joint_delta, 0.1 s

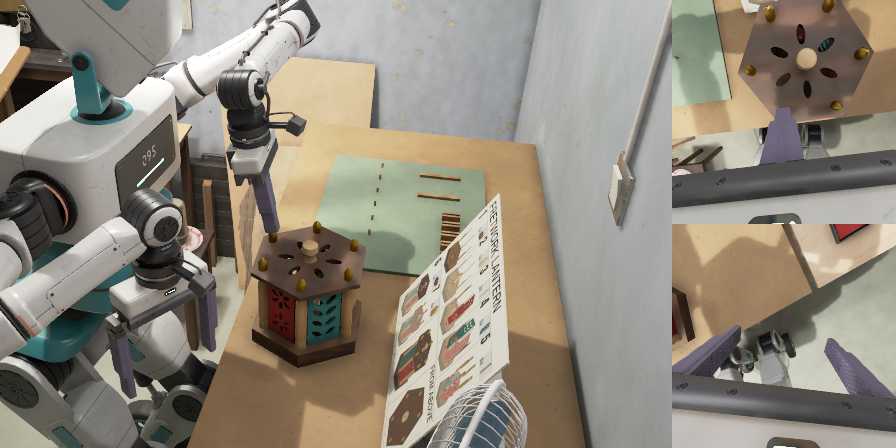R joints 99 74 -75 129 -72 107 -91, 317 -299 148, 0 0 -100, -50 -87 0, 128. L joints 123 19 -93 112 112 -88 100, 358 29 193, 18 2 -98, 14 -99 0, 0. Torso joints 267. Base. Camera 735 -1008 948, -20 80 -56, 96 27 4

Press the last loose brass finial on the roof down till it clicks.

R501498500496501502499500 L493498495497499503496500 T499 B500500500
